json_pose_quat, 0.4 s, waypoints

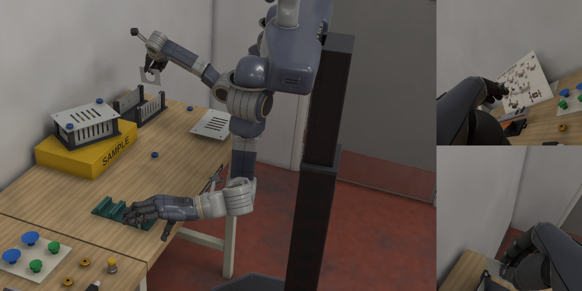R 621 -437 1025, 45 -9 -89, -14 -99 3, 0, tips 15 41 125, 21 54 126, 4 53 125, -12 47 122, -28 50 109. L 262 518 1077, 61 21 -77, -72 -26 -64, 96, tips 15 12 123, 21 -106 124, 4 -106 125, -13 -107 122, -28 -104 102. Base. Camera -155 1536 2009, 20 -82 -54, -97 -25 4
{"right": {"position": [0.621, -0.437, 1.025], "rotation": [0.029, 0.969, -0.063, 0.236], "gripper": 0.000, "thumb": [0.015, 0.041, 0.125], "index": [0.021, 0.054, 0.126], "middle": [0.004, 0.053, 0.125], "ring": [-0.012, 0.047, 0.122], "little": [-0.028, 0.050, 0.109]}, "left": {"position": [0.262, 0.518, 1.077], "rotation": [0.279, -0.768, 0.542, -0.198], "gripper": 0.096, "thumb": [0.015, 0.012, 0.123], "index": [0.021, -0.106, 0.124], "middle": [0.004, -0.106, 0.125], "ring": [-0.013, -0.107, 0.122], "little": [-0.028, -0.104, 0.102]}, "base": [0.000, 0.000, 0.000]}

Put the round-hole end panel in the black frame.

{"right": {"position": [0.622, -0.443, 1.018], "rotation": [0.034, 0.969, -0.070, 0.236], "thumb": [0.015, 0.050, 0.122], "index": [0.021, 0.048, 0.124], "middle": [0.004, 0.051, 0.124], "ring": [-0.012, 0.048, 0.122], "little": [-0.027, 0.049, 0.109]}, "left": {"rotation": [0.279, -0.768, 0.541, -0.198]}}
